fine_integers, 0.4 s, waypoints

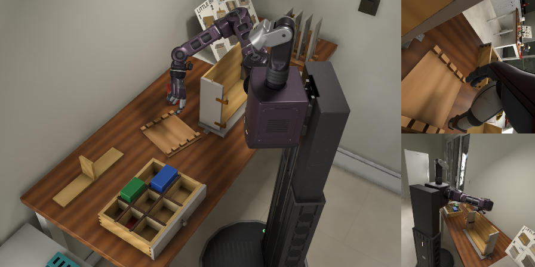R 360 -319 137, 46 7 -89, -42 90 -15, 66, tips 13 0 105, 20 79 105, 6 79 105, -8 34 56, -18 33 50. Base. Camera 345 1054 1396, -5 -69 -72, -100 5 2
35986,-31903,13728,-6186,25906,-558,6635,1276,-14,10455,1996,7889,10541,581,7874,10537,-836,3372,5579,-1786,3285,4985,0,0,0

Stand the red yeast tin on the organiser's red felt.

34352,-47977,12683,-3408,26451,-1401,6639,1287,-62,10460,1990,7871,10543,576,7931,10548,-839,3379,5579,-1764,3277,4988,-14,-18,-2
